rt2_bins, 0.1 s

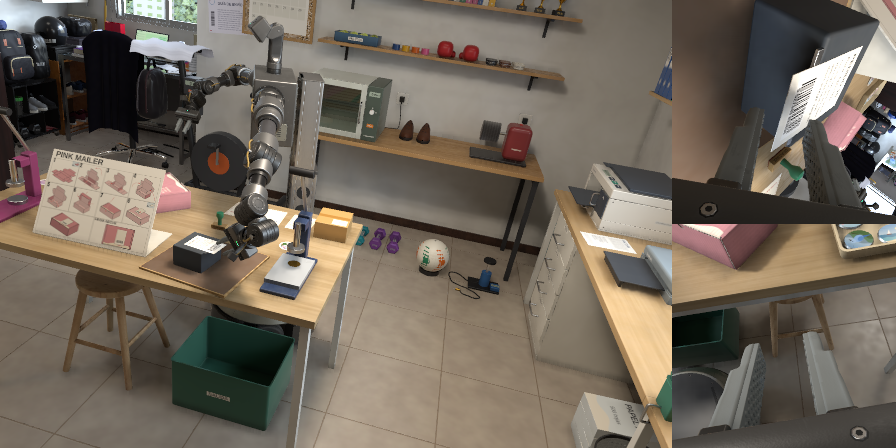R 462 -241 178, 28 76 -59, 95 -32 3, 29. L 203 764 98, 56 -59 -58, 52 -29 80, 30. Base. Camera 151 2259 914, -18 -89 -42, -98 14 13

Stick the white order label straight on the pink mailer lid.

0 128 128 128 128 128 128 187 131 127 128 128 128 128 185 128 128 128
